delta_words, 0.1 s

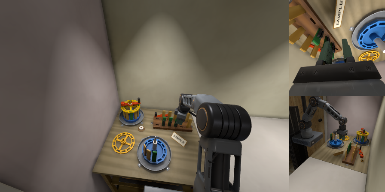R 250 568 488, 0 100 0, -44 -1 -90, 28. Base. Camera 769, 0 59 81, 100 0 0

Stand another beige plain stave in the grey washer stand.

R right 49 down 13 away 31 ccw 8 tipright 1 B500500500
